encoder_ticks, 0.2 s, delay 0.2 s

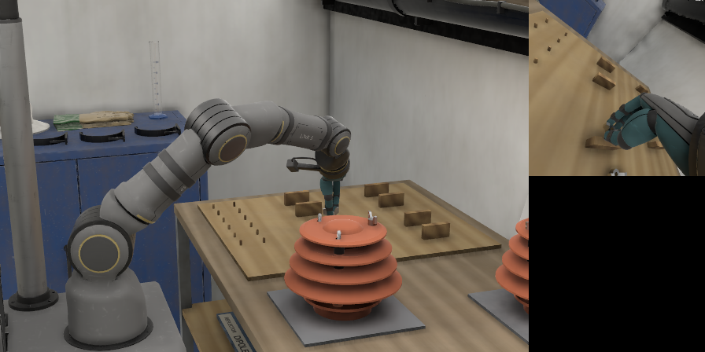R joints 11 43 45 77 -7 40 -40, 555 252 64, 1 0 -100, 48 88 0, 6, tips 12 28 104, 20 46 106, 5 48 105. Torso joints 472. Base. Camera -31 -1295 628, 26 92 -28, 96 -28 -1
2171,2539,2564,2922,1969,2507,1597,6,12,28,104,20,46,106,5,48,105,472,0,0,2048

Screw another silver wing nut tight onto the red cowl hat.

2476,2442,2736,3039,2059,2631,1398,0,15,44,98,18,36,102,5,41,102,473,0,0,2048
